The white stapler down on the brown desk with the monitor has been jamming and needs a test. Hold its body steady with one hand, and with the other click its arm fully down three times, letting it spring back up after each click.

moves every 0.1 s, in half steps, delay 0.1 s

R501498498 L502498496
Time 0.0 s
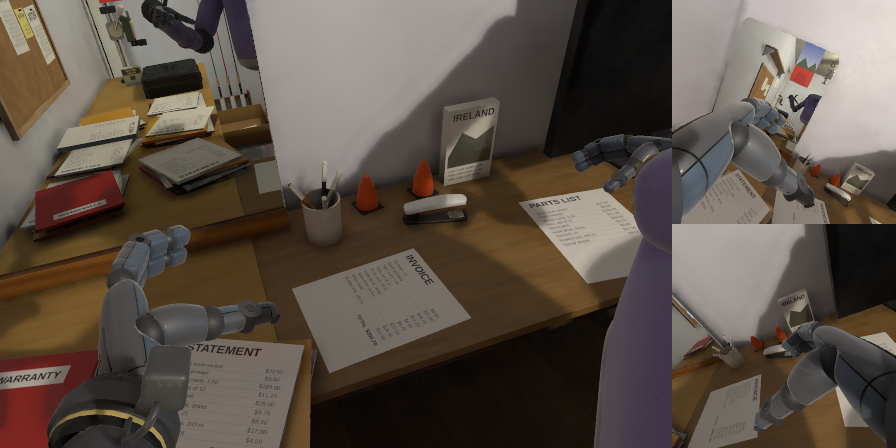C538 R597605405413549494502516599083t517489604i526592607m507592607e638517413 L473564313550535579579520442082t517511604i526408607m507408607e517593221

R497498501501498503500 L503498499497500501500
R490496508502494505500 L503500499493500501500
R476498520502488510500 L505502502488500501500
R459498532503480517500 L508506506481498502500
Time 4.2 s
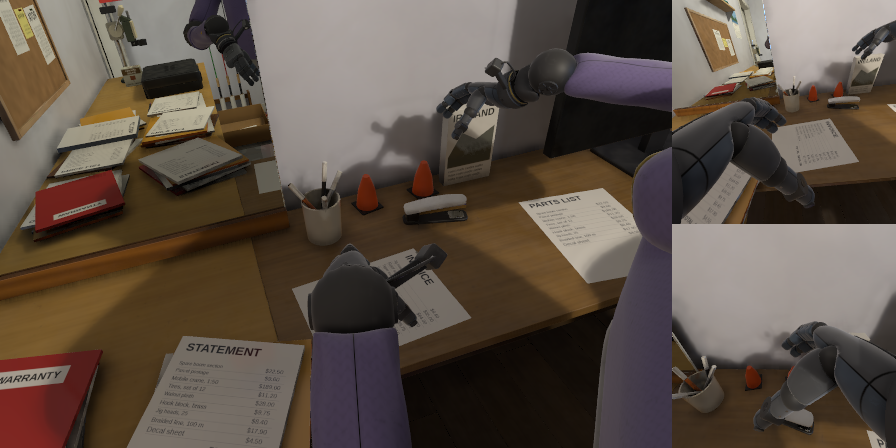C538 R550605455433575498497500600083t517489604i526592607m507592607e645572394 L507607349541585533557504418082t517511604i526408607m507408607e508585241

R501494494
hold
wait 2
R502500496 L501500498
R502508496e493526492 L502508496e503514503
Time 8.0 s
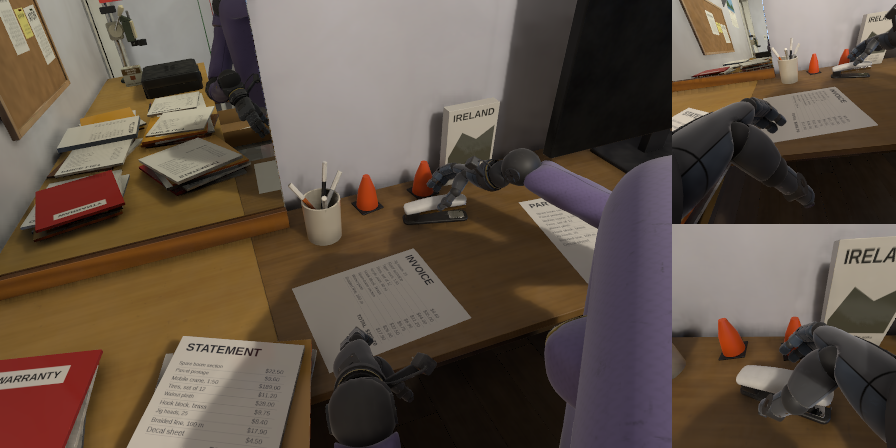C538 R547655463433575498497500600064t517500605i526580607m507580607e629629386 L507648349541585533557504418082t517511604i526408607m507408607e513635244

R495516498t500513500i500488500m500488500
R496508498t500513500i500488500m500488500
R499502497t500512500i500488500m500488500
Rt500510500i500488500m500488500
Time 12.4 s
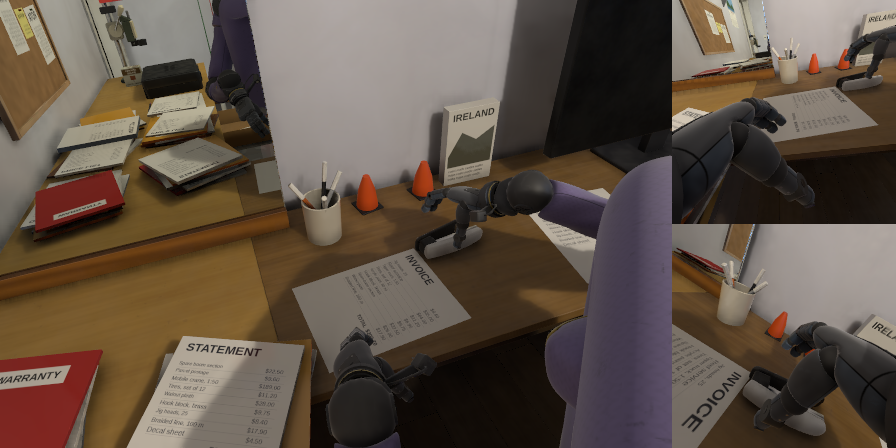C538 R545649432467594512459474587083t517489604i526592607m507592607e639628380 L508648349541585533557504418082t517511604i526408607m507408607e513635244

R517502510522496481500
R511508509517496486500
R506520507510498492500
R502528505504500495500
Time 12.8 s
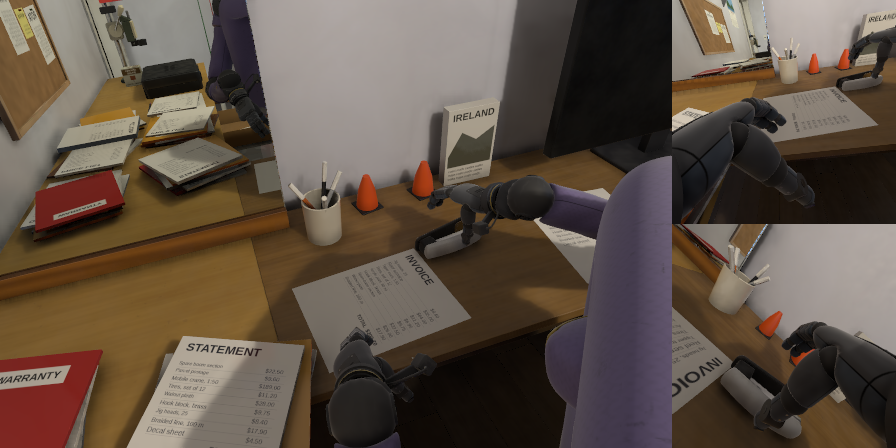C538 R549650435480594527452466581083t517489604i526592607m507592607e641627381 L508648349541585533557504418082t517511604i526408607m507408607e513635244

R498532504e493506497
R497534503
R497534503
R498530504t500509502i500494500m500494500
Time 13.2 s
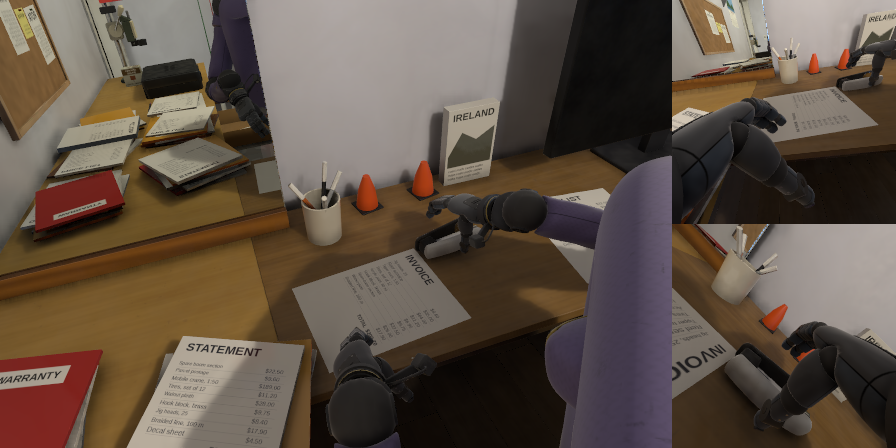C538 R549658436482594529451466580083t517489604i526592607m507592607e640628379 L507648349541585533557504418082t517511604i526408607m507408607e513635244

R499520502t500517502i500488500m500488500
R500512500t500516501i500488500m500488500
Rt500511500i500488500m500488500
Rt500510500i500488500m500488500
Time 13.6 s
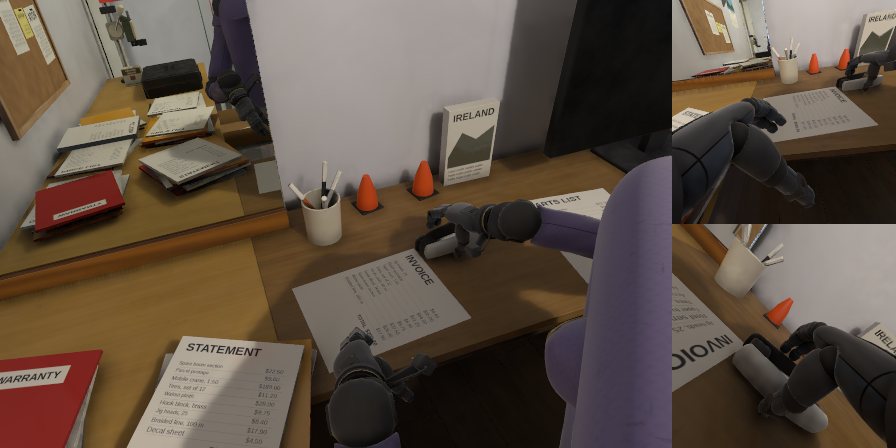C538 R548664437482594529451466580063t517503606i526582607m507582607e638630378 L507648349541585533557504418082t517511604i526408607m507408607e513635244

R501498498t500503500i500492500m500493500
Rt500507500i500499500m500501500
Rt501513500i500498500m500501500
Rt501517499i500495500m500499500
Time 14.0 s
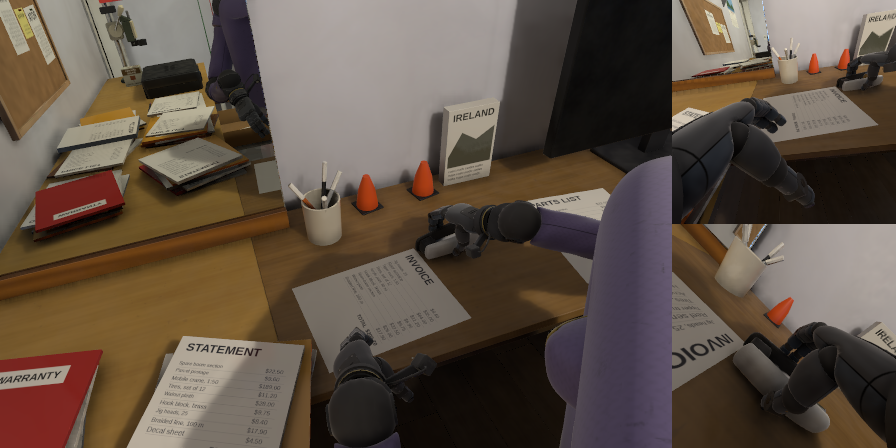C538 R548664437482594529451466580055t517505606i526575607m507575607e638630378 L507648349541585533557504418082t517511604i526408607m507408607e513635244

Rt501515499i500493500
Ri500491499m500496499
Rt501512499
hold
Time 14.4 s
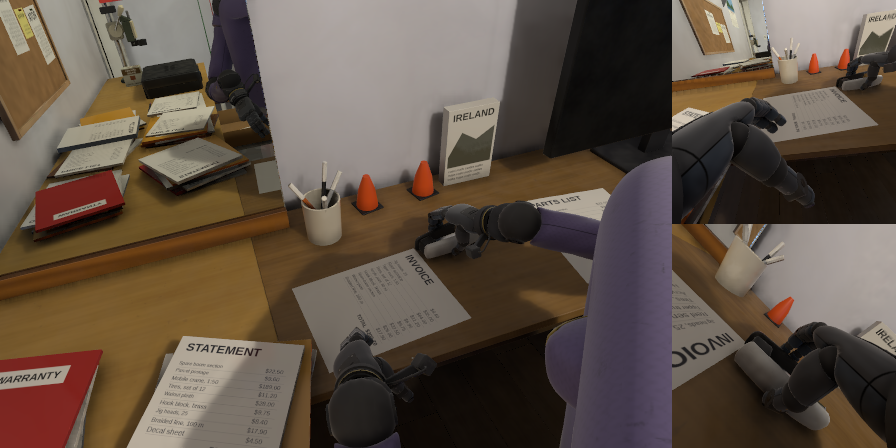C538 R548664437482594529451466580053t517509606i526577607m507577607e638630378 L508648349541585533557504418082t517511604i526408607m507408607e513635244

Rm500496500
hold
R500496500
hold
hold
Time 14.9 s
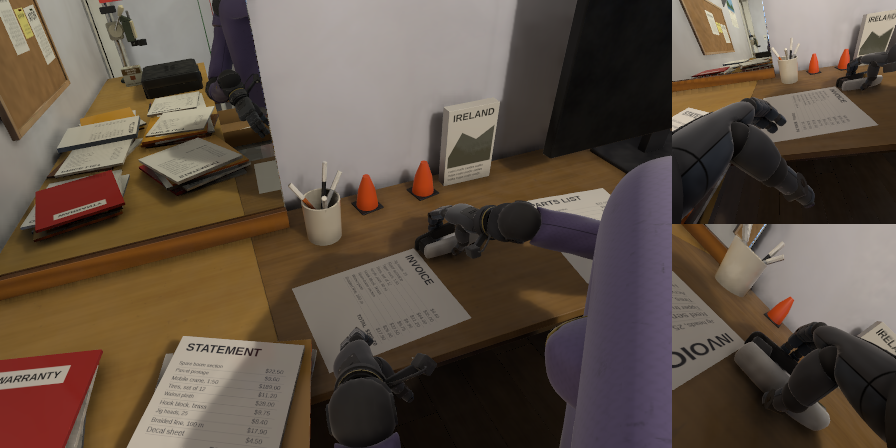C538 R548664437482594529451466580053t517508606i526577606m507577606e638630378 L508648349541585533557504418082t517511604i526408607m507408607e513635244

hold
R500494500496500498500
R497492501492500494500
R496490505483500490500
R495488506475500487500
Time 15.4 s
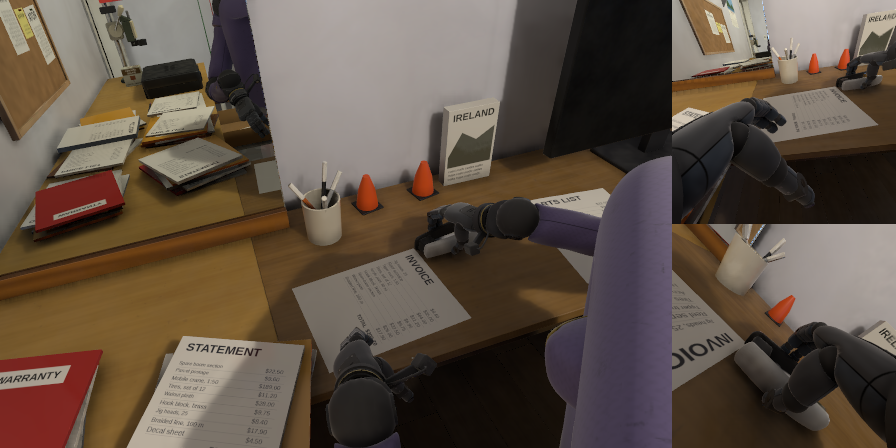C538 R548664438484595526450470581053t517508606i526577606m507577606e637629380 L507648349541585533557504418082t517511604i526408607m507408607e513635244

R494488508473500483500
R494488508472500480500
R494488508471500482500
R493490510471500482500
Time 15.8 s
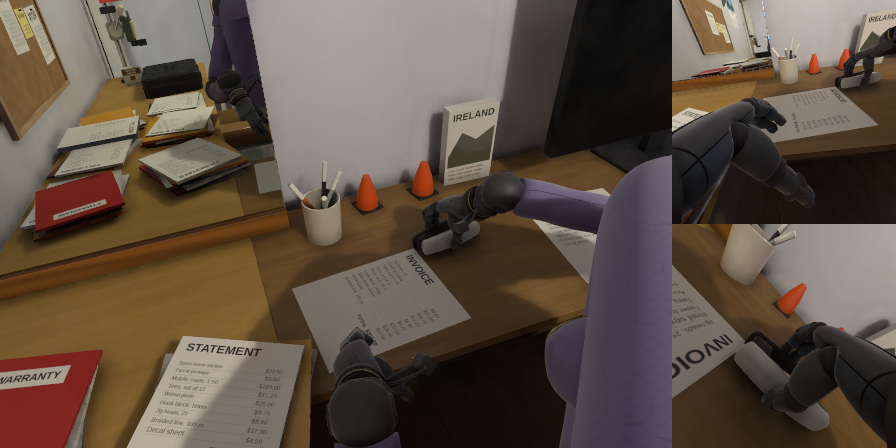C538 R547662439497600506448493585053t517508606i526577606m507577606e632624391 L507648349541585533557504418082t517511604i526408607m507408607e513635244

R495490511469500481500
R495492511469500481500
R493494510471500482500
R493496510471500482500
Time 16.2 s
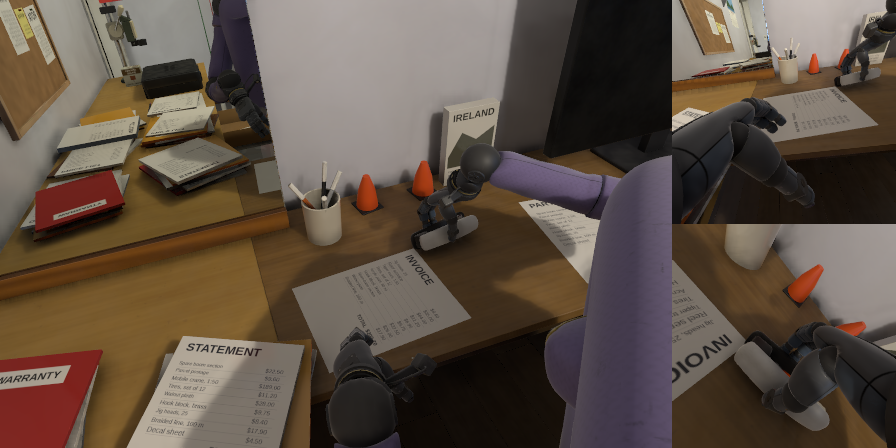C538 R546661441511598482449521584053t517508606i526577606m507577606e622620399 L507648349541585533557504418082t517511604i526408607m507408607e513635244

R492496512471500482500
R492498512471500482500
R493500510471500482500
R493500510471500482500t500513499i500493500m500497500
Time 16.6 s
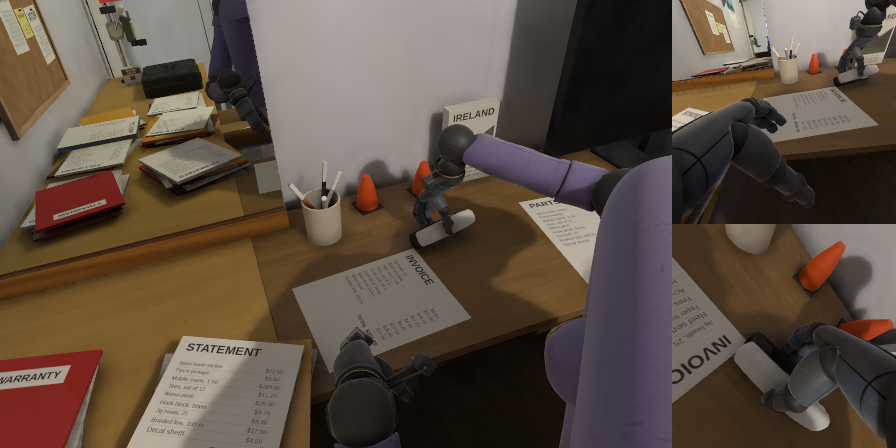C538 R544661444524589461454546576053t517508606i526576606m507576606e609616404 L507648349541585533557504418082t517511604i526408607m507408607e513635244

R493502510472500485500
R494504508474500486500
R498502505481500489500
R499500502488500492500t500510499i500495500m500498500
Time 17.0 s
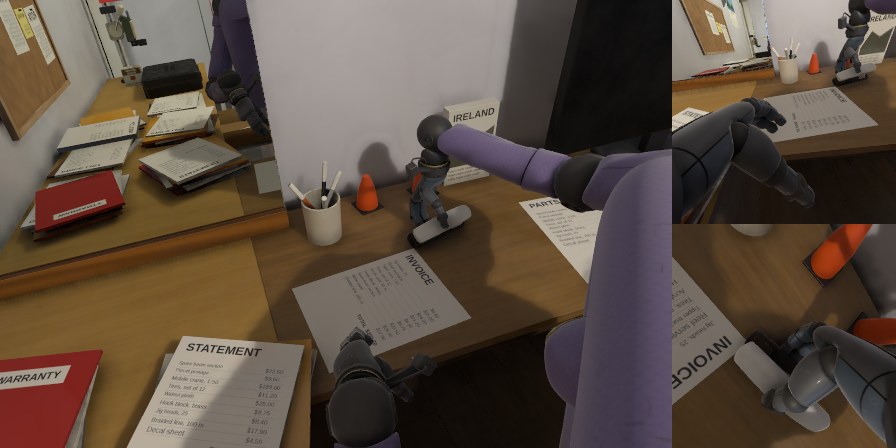C538 R543661446534574443461567563053t517508606i526576606m507576606e593610407 L508648349541585533557504418082t517511604i526408607m507408607e513635244

R501500498495498496500t500503500i500498500m500499500
R502498496t500499500i500501500m500501500
R502496496500500500500t500497500i500503500m500503500
Rt500495500i500505500m500505500
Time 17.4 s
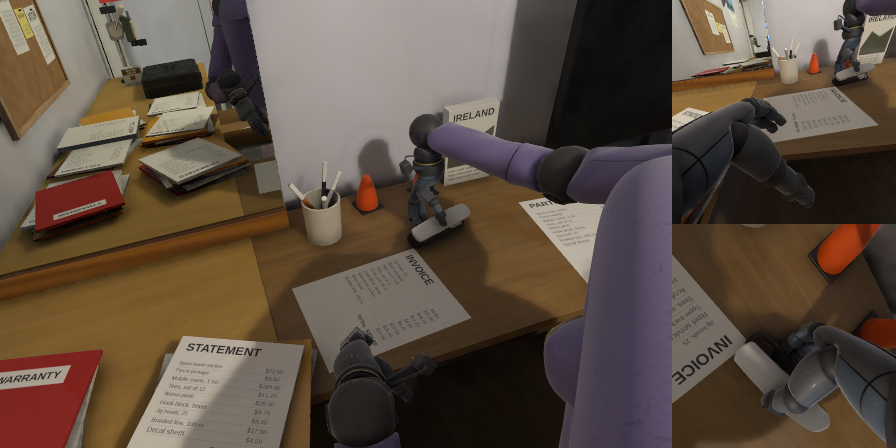C538 R543661446538570439464572559055t517507606i526577607m507577607e588607407 L507648349541585533557504418082t517511604i526408607m507408607e513635244

Rt500490500i500508500m500508500
Rt500492500i500507500m500509500
Rt500496500i500507500m500509500
Rt500495500i500511500m500514499
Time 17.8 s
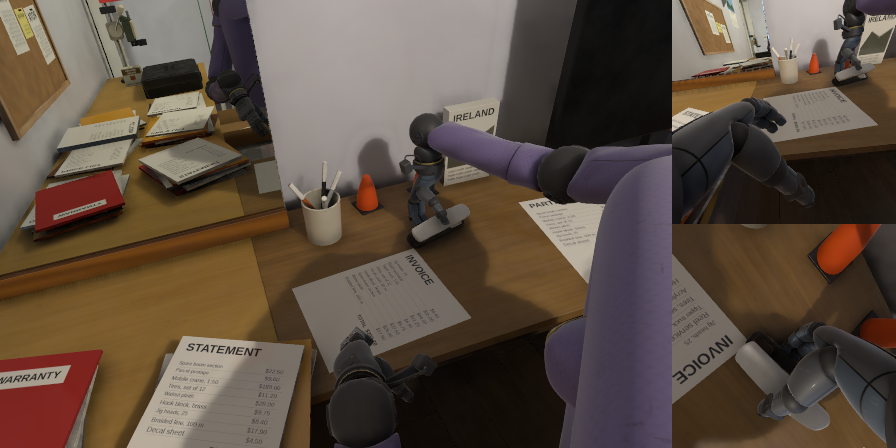C538 R543661446538569439464572559065t517499606i526580607m507580607e588607408 L508648349541585533557504418082t517511604i526408607m507408607e513635244

Ri500513499m500516499
Ri500514498m500517497
Ri500514498m500517497
Rt500495499i500517497m500520496
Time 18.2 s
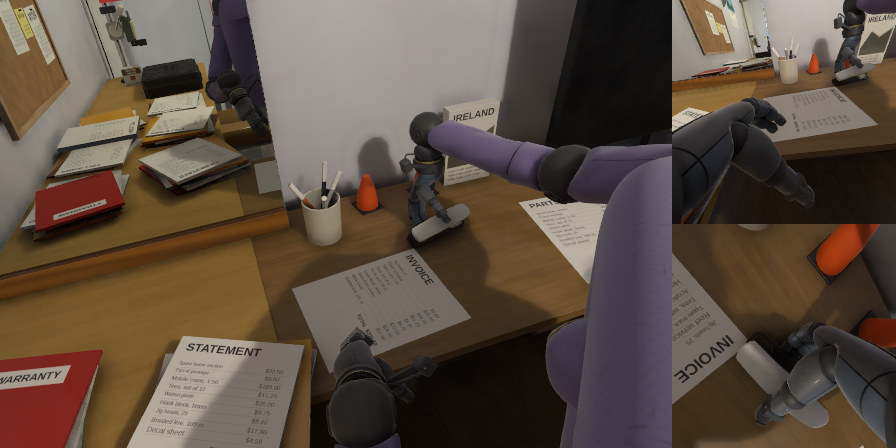C538 R543660446538570439464572559074t517493606i526583608m507583608e588606408 L508648349541585533557504418082t517511604i526408607m507408607e513635244

Ri500518496m500521495
Ri500519495m500522494
Ri500519495m500522494
Ri500520494m500522493
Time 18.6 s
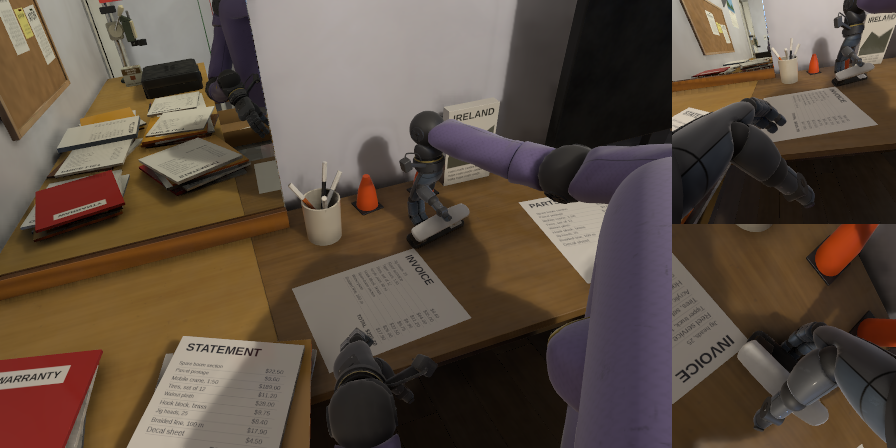C538 R543659446537570439464572560082t517489604i526586608m507586608e588606408 L508648349541585533557504418082t517511604i526408607m507408607e513635244

R502506501i500520494m500523493
R501498503i500520493m500522492
R500484504i500518493m500521492
R500470504
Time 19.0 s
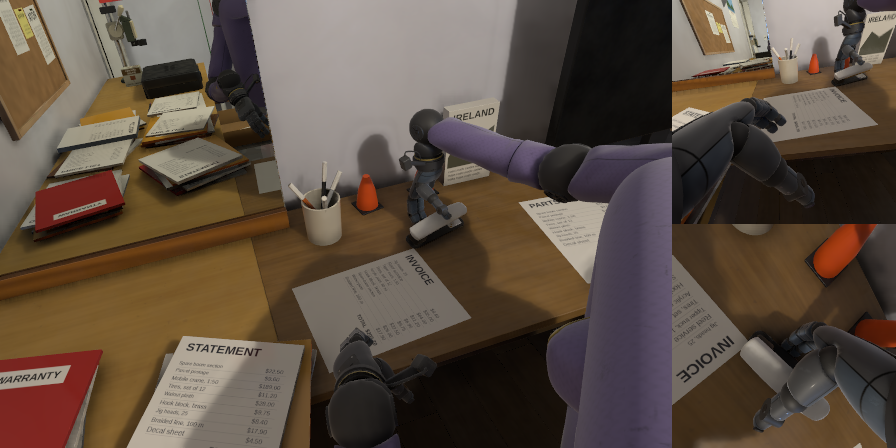C538 R542658447537570439464571560083t517489604i526595606m507595606e588606408 L507648349541585533557504418082t517511604i526408607m507408607e513635244

R498456504i500502499m500508496
R498446504i500488505m500490504
R498446504501500503500i500485505m500485505
R499452502502502505500i500487504m500487504
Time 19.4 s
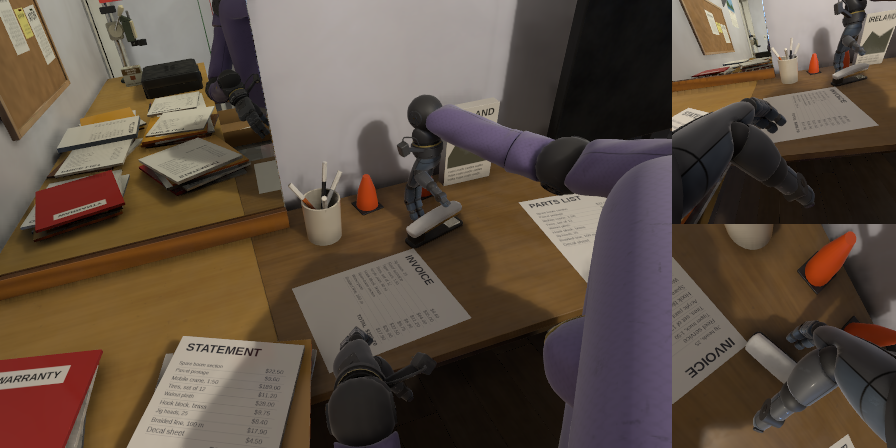C538 R541650448538569439464572559083t517488604i526605602m507605602e587603410 L507648349541585533557504418082t517511604i526408607m507408607e513635244

R504468500503504512500i500493502m500493502
R511482496506506520500
R514490493508508526500
R515496491509508528500
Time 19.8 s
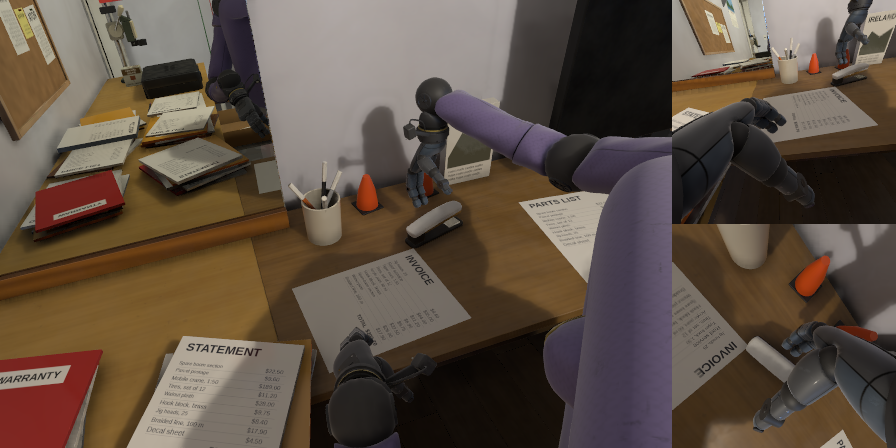C538 R542643449529574440459566562083t517489604i526592606m507592606e593604410 L507648349541585533557504418082t517511604i526408607m507408607e513635244

R516498490510508531500
R516498490509510533500e567528484
R515498491509510533500
R515500491510510531500
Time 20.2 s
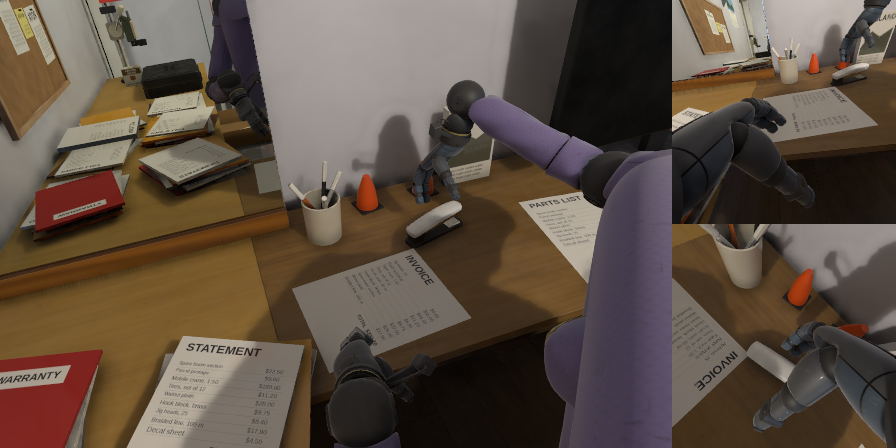C538 R544644448506583444449551570083t517489604i526592606m507592606e608611407 L507648349541585533557504418082t517511604i526408607m507408607e513635244

R514502489508508530500
R514500489507508532500
R516500490509508533500
R516502490510510531500
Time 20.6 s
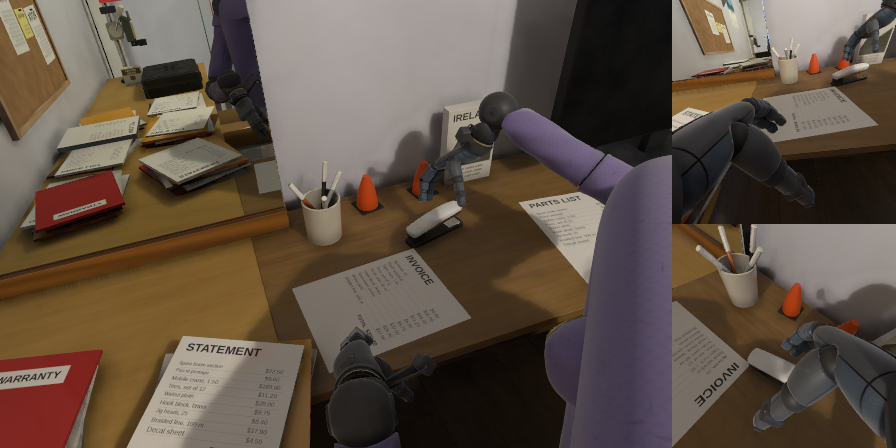C538 R547644446482585450444533576083t517489604i526592606m507592606e620618400 L507648349541585533557504418082t517511604i526408607m507408607e513635244

R516502490510510531500
R515502491510508531500
R515502491508508530500
R513502491507508527500
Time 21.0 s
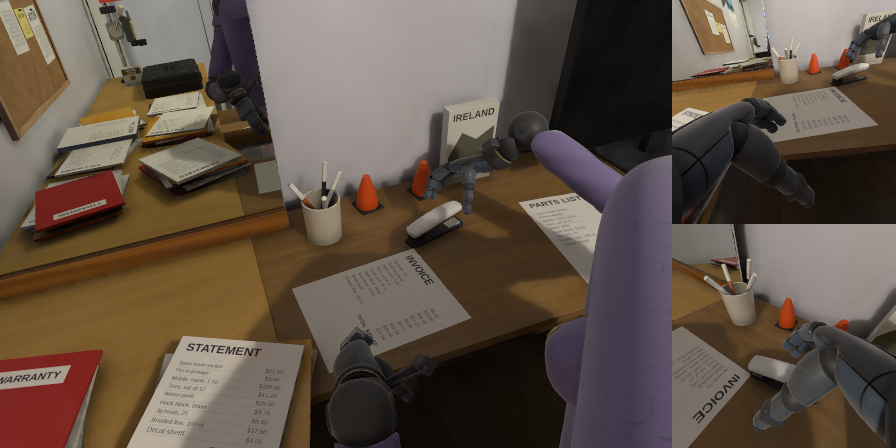C538 R550645445458581459444513582083t517489604i526592606m507592606e627627389 L508648349541585533557504418082t517511604i526408607m507408607e513635244

R510500493506506520500
R507500494505504513500
R504498495503502508500
R502498496
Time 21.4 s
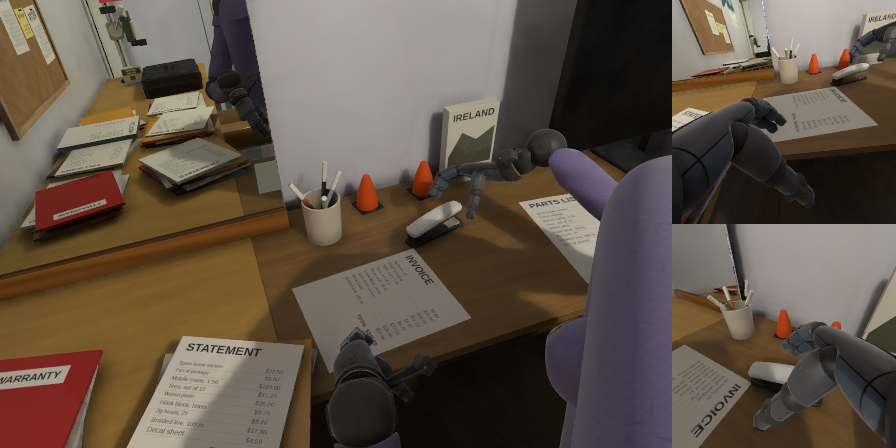C538 R551646444444575465448501585083t517489604i526592606m507592606e629632381 L507648349541585533557504418082t517511604i526408607m507408607e513635244

hold
hold
R494502508t500510502i500494500m500494500
R485508519i500488500m500488500
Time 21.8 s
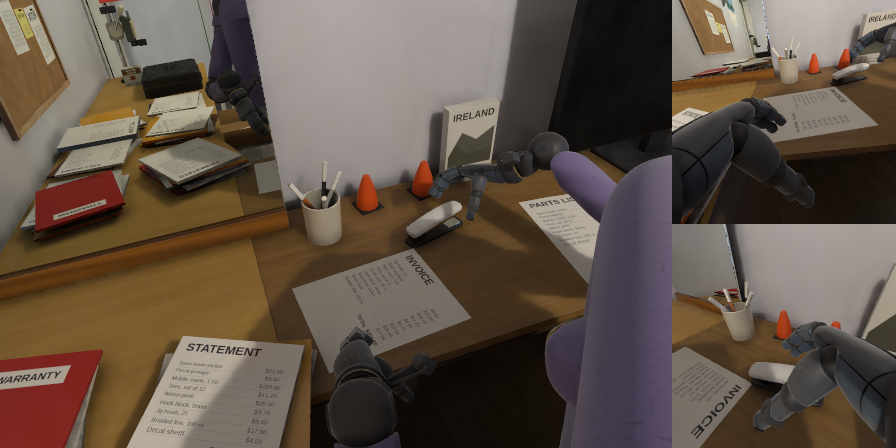C538 R551646444443574465448500585083t517489604i526592606m507592606e629632380 L508648349541585533557504418082t517511604i526408607m507408607e513635244

R478518525i500489500m500489500
R475526526500502500500t500505500i500495500m500495500
R477530516t500501500m500500501
R483532503t500508500i500495500m500498500
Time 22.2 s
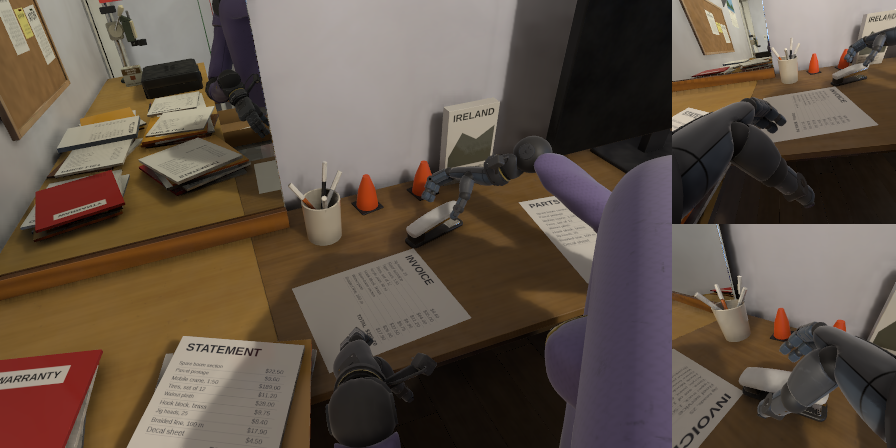C538 R546651450443574465448500586066t517500606i526581607m507581607e624632384 L507648349541585533557504418082t517511604i526408607m507408607e513635244

R487528494t500502500i500497500m500498500
R492522494t500508501i500493500m500496500
R494516493t500507500i500491500m500491500
R498508495t500509500i500488500m500488500
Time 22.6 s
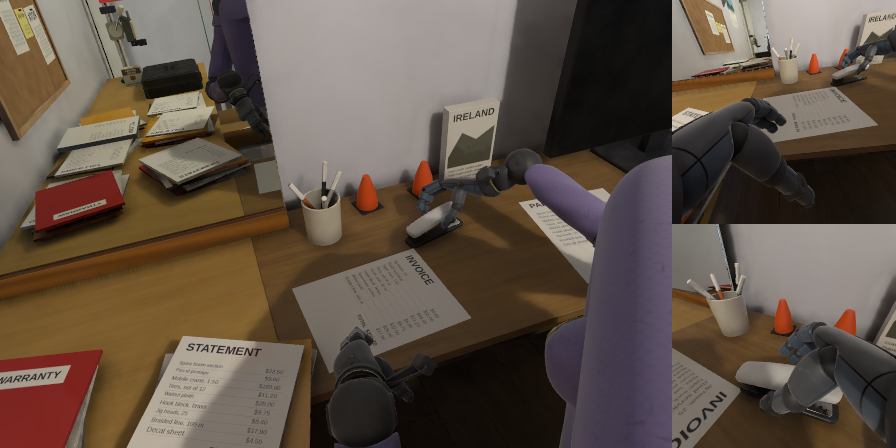C538 R544658450443574465448500586056t517505606i526577607m507577607e621633383 L508648349541585533557504418082t517511604i526408607m507408607e513635244

Rt500506499i500488500m500488500
Rt500508500i500488500m500488500
Rt500508500i500494500m500494500
Rt500509500i500500499m500494500
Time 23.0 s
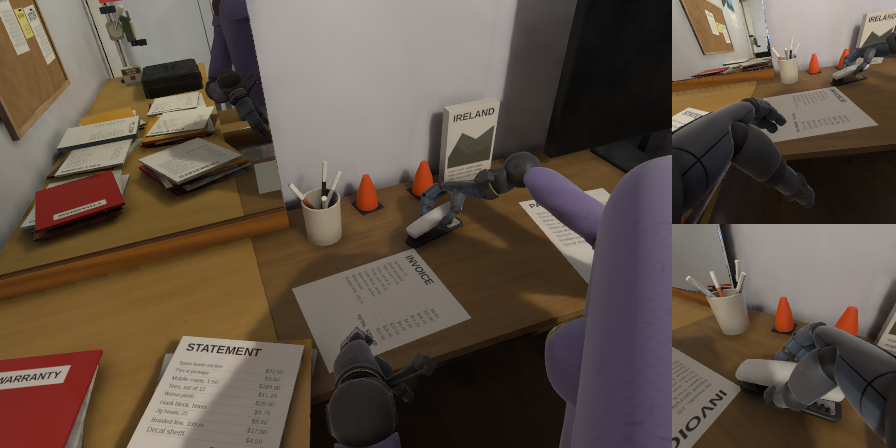C538 R543659449443574465448500586033t517514606i526563607m507563607e620633383 L507648349541585533557504418082t517511604i526408607m507408607e513635244

Rt500503499i500495498m500498499
Rt501510497i500490496m500495498
Rt501516496i500485495m500492498
Rt501517496i500487496m500493498
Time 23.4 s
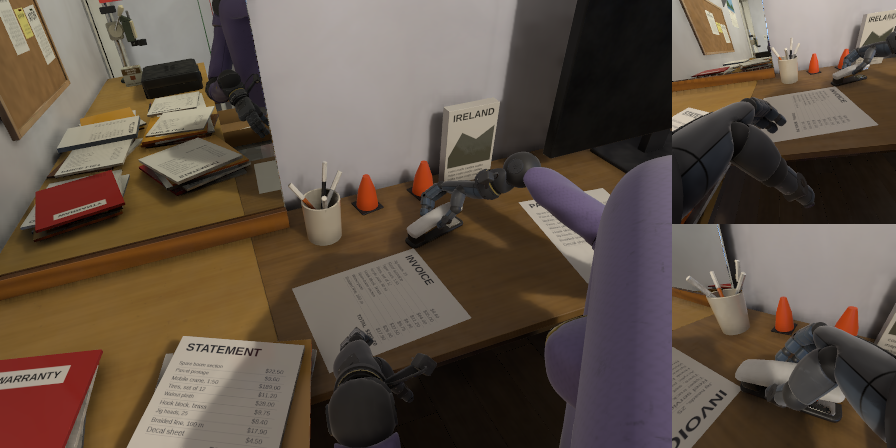C538 R543659449443574465448500586030t517516606i526562606m507562606e620633383 L507648349541585533557504418082t517511604i526408607m507408607e513635244

R501496498t502519495i500485495m500491498
Rt502520495
hold
R500490496t503520496i500486496
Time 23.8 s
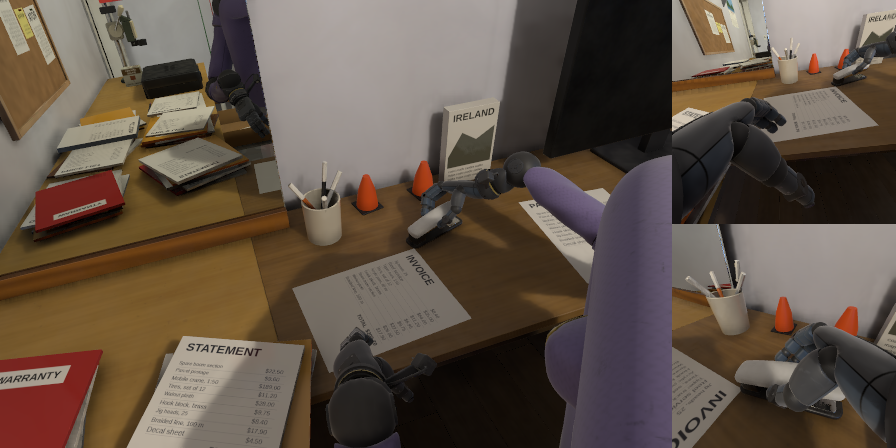C538 R543659449443574465448500586029t516516605i526560606m507560606e620633383 L508648349541585533557504418082t517511604i526408607m507408607e513635244

R500482496
R498468490
R497460479t506520495
R491464456
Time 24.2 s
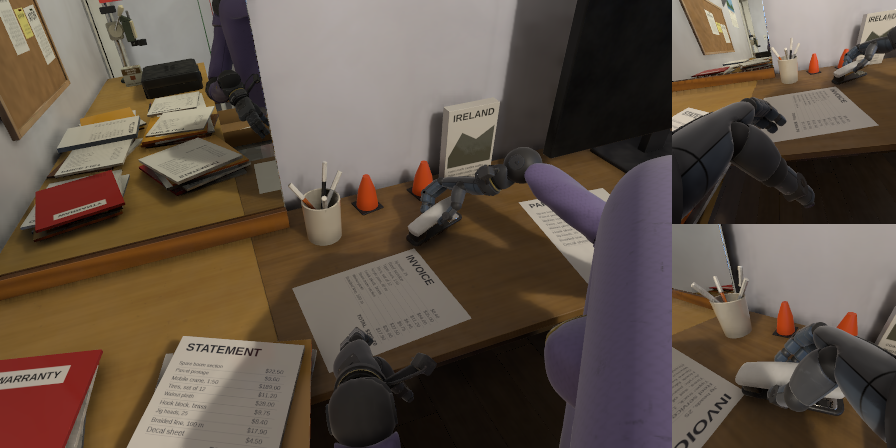C538 R543655448443574466448500586029t514516605i526560606m507560606e621633383 L507648349541585533557504418082t517511604i526408607m507408607e513635244

R484472438500498500500
R479482420
R476490408
R474494402
